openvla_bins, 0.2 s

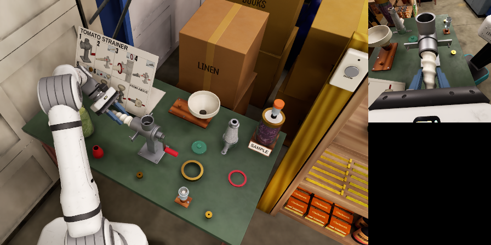R -245 -17 1204, 64 69 34, -47 71 -53, 34. Camera 1111, 2 -59 -81

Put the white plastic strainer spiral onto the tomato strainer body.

127 128 128 128 128 128 44
